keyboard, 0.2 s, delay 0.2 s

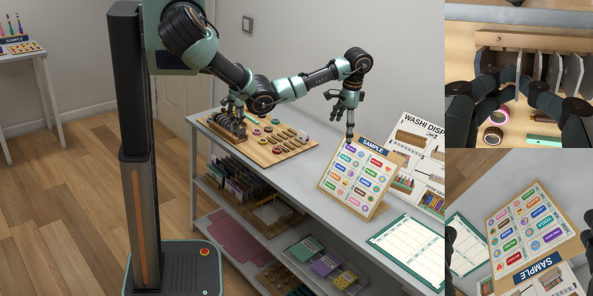R 425 637 1126, 0 100 0, -5 0 100, 126, tips 0 -75 146, 12 74 147, -12 74 147. L 90 854 1529, 4 100 -4, -61 5 79, 0, tips 0 6 145, 12 -8 146, -12 -8 146. Base. Camera 943, 2 55 84, 100 -4 0

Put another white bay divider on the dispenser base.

L> f1 z4 thumb 0 1 0 index 0 -3 0 middle 0 -3 0
